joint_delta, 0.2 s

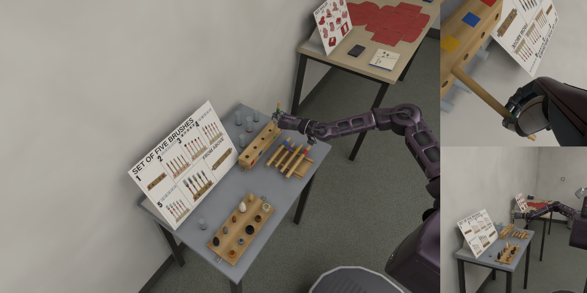R joints 101 40 -122 86 -18 -35 49, 718 -190 173, 89 -42 -19, 45 89 13, 8, tips 12 29 104, 20 49 105, 5 49 105, -8 35 47, -18 35 42. Torso joints 525. Base. Camera 212 546 1058, 49 -40 -77, -69 -72 -7

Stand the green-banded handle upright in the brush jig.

R465477525420398544507492t501515494i499494498m500493497r500500500l500500500
